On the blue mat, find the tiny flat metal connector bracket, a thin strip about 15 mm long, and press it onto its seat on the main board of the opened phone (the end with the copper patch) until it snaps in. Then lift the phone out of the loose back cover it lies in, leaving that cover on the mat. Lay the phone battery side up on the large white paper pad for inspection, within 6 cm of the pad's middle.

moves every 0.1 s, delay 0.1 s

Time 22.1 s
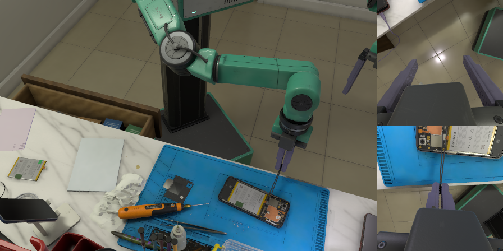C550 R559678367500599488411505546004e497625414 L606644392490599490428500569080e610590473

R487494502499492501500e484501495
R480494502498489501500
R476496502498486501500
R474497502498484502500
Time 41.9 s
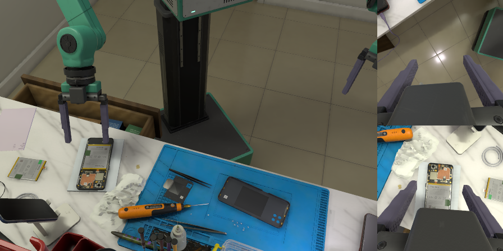C550 R440663376499587450400500501080e420568463 L606644392490599490428500569080e610590473

done
